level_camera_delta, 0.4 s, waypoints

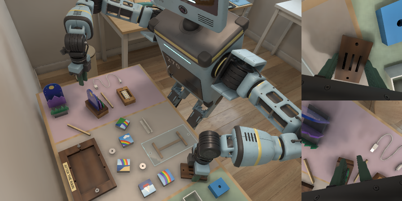R -260 702 734, 0 100 -1, 27 1 96, 25. L 245 798 353, 0 100 0, -6 0 -100, 59. Base. Camera 813, 7 74 67, 100 -9 0

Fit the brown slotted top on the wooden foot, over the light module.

R500500500 L485453519500509500490 B500500500
